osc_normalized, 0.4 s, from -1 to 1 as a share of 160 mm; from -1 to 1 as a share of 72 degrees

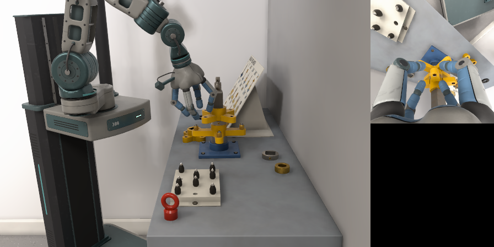R 421 117 172, 9 31 -95, -42 88 24, 52, tips 0 -34 157, 36 0 158, 0 37 157, -37 0 158. Base. Camera 1112 -840 482, -59 76 -29, 80 60 -4

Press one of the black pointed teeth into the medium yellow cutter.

[0.334, -0.358, -0.245, -0.037, 0.024, -0.037, 0.63, 0.000, 0.039, 0.001, -0.045, 0.000, 0.001, 0.000, -0.042, 0.000, 0.041, 0.000, 0.001, 0.000, 0.000, 0.000]
